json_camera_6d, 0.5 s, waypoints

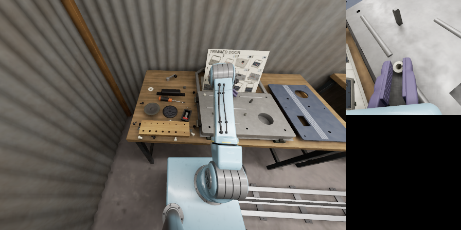R 440 -143 816, 77 64 7, -54 69 -48, 17. Base. Head 0 55. Camera 665, 0 -57 -82
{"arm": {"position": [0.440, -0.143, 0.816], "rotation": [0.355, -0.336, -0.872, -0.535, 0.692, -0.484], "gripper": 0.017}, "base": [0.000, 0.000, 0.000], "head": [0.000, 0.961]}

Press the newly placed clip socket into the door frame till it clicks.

{"arm": {"position": [0.440, -0.142, 0.814], "rotation": [0.378, -0.324, -0.868, -0.535, 0.688, -0.490], "gripper": 0.032}, "base": [0.000, 0.000, 0.000], "head": [0.000, 0.961]}
